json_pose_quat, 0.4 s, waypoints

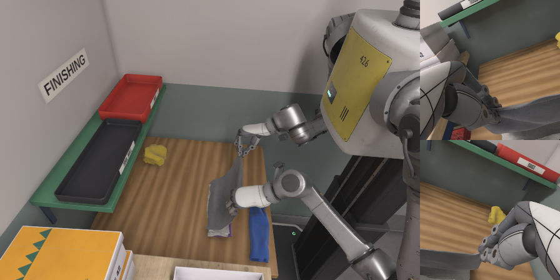R 340 -100 232, 21 16 -97, 95 -27 16, 0, tips 18 45 135, 26 54 136, 6 50 134, -11 51 131. L 360 103 180, 21 -18 -96, -96 -22 -17, 0, tips 17 -43 136, 27 -54 136, 6 -53 136, -11 -51 132. Base. Camera 437 574 885, 3 -75 -66, -100 -8 4
{"right": {"position": [0.340, -0.100, 0.232], "rotation": [0.000, -0.787, -0.603, -0.131], "gripper": 0.000, "thumb": [0.018, 0.045, 0.135], "index": [0.026, 0.054, 0.136], "middle": [0.006, 0.050, 0.134], "ring": [-0.011, 0.051, 0.131]}, "left": {"position": [0.360, 0.103, 0.180], "rotation": [0.005, 0.767, -0.626, 0.141], "gripper": 0.000, "thumb": [0.017, -0.043, 0.136], "index": [0.027, -0.054, 0.136], "middle": [0.006, -0.053, 0.136], "ring": [-0.011, -0.051, 0.132]}, "base": [0.000, 0.000, 0.000]}

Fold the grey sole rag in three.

{"right": {"position": [0.339, -0.100, 0.202], "rotation": [0.010, -0.793, -0.599, -0.115], "thumb": [0.019, 0.065, 0.127], "index": [0.022, 0.042, 0.130], "middle": [0.006, 0.047, 0.132]}, "left": {"position": [0.351, 0.103, 0.147], "rotation": [0.019, 0.765, -0.631, 0.127], "thumb": [0.020, -0.065, 0.127], "index": [0.022, -0.042, 0.131], "middle": [0.006, -0.047, 0.133]}}
